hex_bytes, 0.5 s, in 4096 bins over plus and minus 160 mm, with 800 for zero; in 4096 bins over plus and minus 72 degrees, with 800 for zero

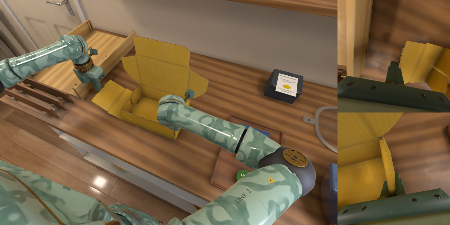R 36 577 371, 19 89 41, 91 0 -40, 9. L -319 553 527, 10 99 -3, 92 -10 -39, 0. Base. Camera 605, -2 81 58, 100 3 0

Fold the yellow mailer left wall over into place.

7FB7F980C800800800FFF7FAB554F0800800800FFF800800800
